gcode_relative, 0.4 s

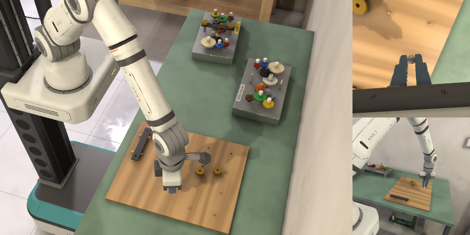R 525 -278 918, 1 0 -100, 35 -94 0, 12. Base. Camera 714 -822 1893, -20 62 -76, 95 31 0

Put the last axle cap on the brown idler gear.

G91 G1 X30.3 Y87.5 Z18.7 A0.0 B0.0 C0.0 S0.0
